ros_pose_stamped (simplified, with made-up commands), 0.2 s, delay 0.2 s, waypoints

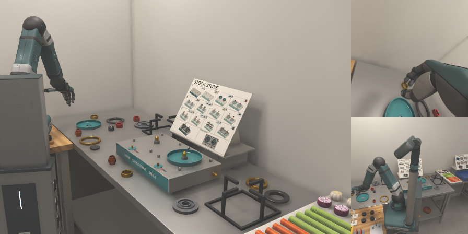R 581 -150 152, 31 -10 -94, 90 -29 33, 18, tips 15 30 124, 24 63 125, 6 64 125. Base. Camera -1582 -389 695, 94 -18 -29, -18 -98 1
pose: {position: {x: 0.5808, y: -0.1502, z: 0.1523}, orientation: {x: 0.797, y: 0.581, z: 0.099, w: 0.134}}
gripper: {position: 0.0179}
thumb: {thumb_x: 0.0150, thumb_y: 0.0304, thumb_z: 0.1241}
index: {index_x: 0.0242, index_y: 0.0630, index_z: 0.1251}
middle: {middle_x: 0.0064, middle_y: 0.0636, middle_z: 0.1252}
base: {forward: 0.0000, left: 0.0000, turn_left: 0.000}

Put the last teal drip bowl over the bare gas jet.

pose: {position: {x: 0.5797, y: -0.1507, z: 0.1530}, orientation: {x: 0.798, y: 0.579, z: 0.098, w: 0.136}}
gripper: {position: 0.0182}
thumb: {thumb_x: 0.0150, thumb_y: 0.0310, thumb_z: 0.1242}
index: {index_x: 0.0242, index_y: 0.0627, index_z: 0.1245}
middle: {middle_x: 0.0064, middle_y: 0.0634, middle_z: 0.1251}
base: {forward: -0.0006, left: 0.0000, turn_left: -0.100}
